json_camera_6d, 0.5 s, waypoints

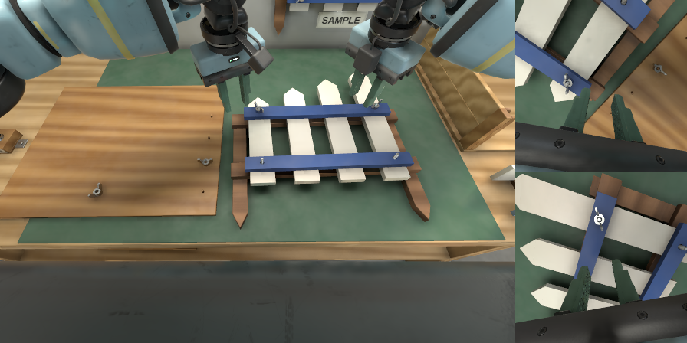R 215 -158 473, 6 48 88, 55 72 -43, 30. L -44 -142 463, 3 49 87, -90 40 -19, 30. Base. Head 0 60. Camera 1247, 0 -50 -87
{"right": {"position": [0.215, -0.158, 0.473], "rotation": [0.833, -0.506, 0.222, 0.550, 0.717, -0.427], "gripper": 0.030}, "left": {"position": [-0.044, -0.142, 0.463], "rotation": [0.440, 0.773, -0.457, -0.897, 0.398, -0.192], "gripper": 0.030}, "base": [0.000, 0.000, 0.000], "head": [0.001, 1.049]}

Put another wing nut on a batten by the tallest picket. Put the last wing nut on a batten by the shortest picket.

{"right": {"position": [0.103, -0.117, 0.448], "rotation": [0.017, -0.920, 0.392, 0.993, -0.029, -0.111], "gripper": 0.030}, "left": {"position": [-0.142, -0.086, 0.430], "rotation": [0.956, 0.204, -0.209, -0.276, 0.866, -0.417], "gripper": 0.030}, "base": [0.000, 0.000, 0.000], "head": [0.001, 1.049]}
